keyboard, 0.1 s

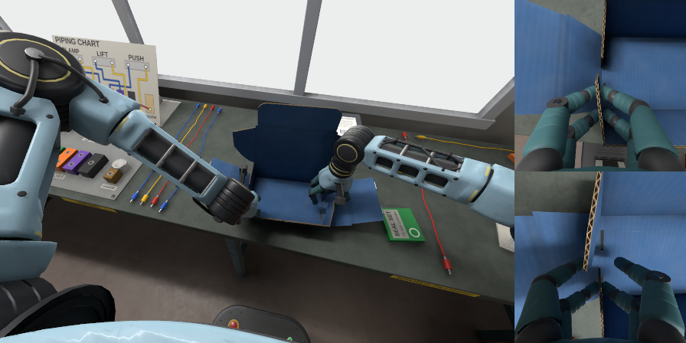R 203 540 327, -4 100 1, -99 -4 13, 37, tips 19 -27 131, 19 27 131, -19 7 126, -19 -7 125. L -35 523 294, 6 88 46, 99 0 -13, 0, tips 19 4 130, 19 -8 130, -19 -3 129, -19 10 130. Base. Head 11 52. Camera 578, 0 78 62, 100 0 0

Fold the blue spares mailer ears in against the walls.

R> x1 L> w2 k3
